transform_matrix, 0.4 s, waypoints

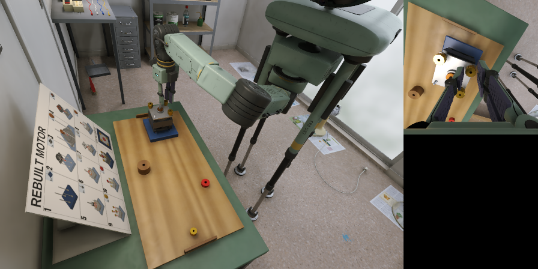R 521 -334 144, 0 0 -100, -100 -1 0, 26. Base. Camera 975 207 646, -58 -42 -69, -68 72 14
matrix: 0.010 -1.000 -0.003 0.521 -1.000 -0.010 0.000 -0.334 0.000 0.002 -1.000 0.144; gripper: 0.026
base: 0.000 0.000 0.000

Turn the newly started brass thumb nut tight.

matrix: 0.839 -0.545 -0.003 0.521 -0.545 -0.839 -0.002 -0.333 -0.001 0.003 -1.000 0.144
